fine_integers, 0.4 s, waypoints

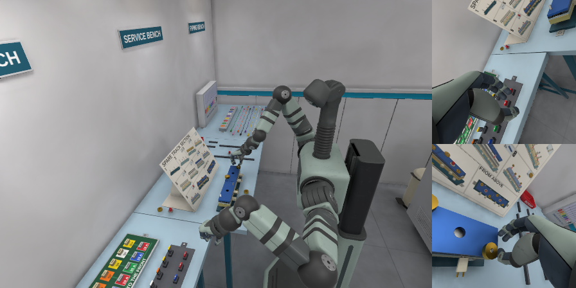R 450 -211 88, 2 -1 -100, 85 -53 2, 19, tips 5 32 101, 20 64 105, 5 63 105, -8 34 55. L 430 369 153, 0 0 -100, -90 43 1, 24, tips 13 -21 104, 19 -57 105, 5 -57 105, -8 -34 55. Base. Camera 233 893 842, 26 -84 -48, -96 -26 -6
45038,-21090,8769,27347,15065,134,1901,459,3159,10058,1961,6358,10527,506,6281,10515,-840,3420,5511,43008,36871,15266,16771,-26547,-105,2359,1263,-2109,10411,1945,-5728,10502,473,-5728,10497,-813,-3398,5505,0,0,0

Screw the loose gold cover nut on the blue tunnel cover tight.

44125,-19815,8334,26732,16505,-57,6589,2302,-1554,10029,2007,6388,10565,510,6289,10512,-841,3470,5496,42872,37204,15215,16769,-26535,-22,2390,1210,-2016,10452,1943,-5734,10500,469,-5734,10438,-812,-3386,5464,-1,2,-3
